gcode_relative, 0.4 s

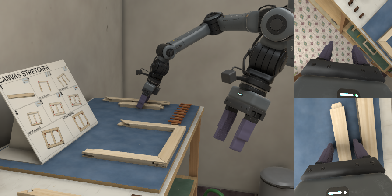R 420 -672 32, 34 -28 -90, -64 -77 0, 63. L 579 210 179, 42 -4 -91, -10 -100 0, 60. Base. Camera 1053 800 460, -40 -89 -24, -91 41 1

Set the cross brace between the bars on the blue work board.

T1 G91 G1 X0.0 Y0.0 Z0.0 A0.0 B0.0 C0.0 S22.7
